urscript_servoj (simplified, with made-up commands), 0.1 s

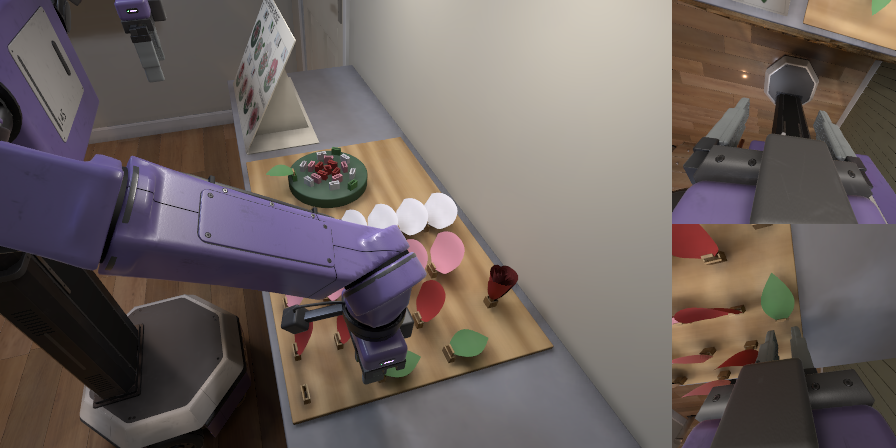R joints 138 55 6 85 -38 -64 19, 493 -510 59, 2 0 -100, -4 -100 0, 21. L joints 160 40 58 139 -16 -84 99, 270 107 257, 0 0 -100, 0 -100 0, 94. Torso joints 761. Base. Camera 387 -716 557, 21 68 -71, 95 -30 -1
right: servoj([2.4089, 0.9645, 0.1038, 1.4850, -0.6556, -1.1174, 0.3251])
right: rq_move(197)
left: servoj([2.7914, 0.7027, 1.0108, 2.4319, -0.2832, -1.4672, 1.7280])
left: rq_move(0)
set_torso([0.761])
set_base([0.000, 0.000, 0.0000])

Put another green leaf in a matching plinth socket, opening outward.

right: servoj([2.3709, 0.9617, 0.1187, 1.4737, -0.6608, -1.0933, 0.3148])
set_base([0.000, 0.000, 0.0001])
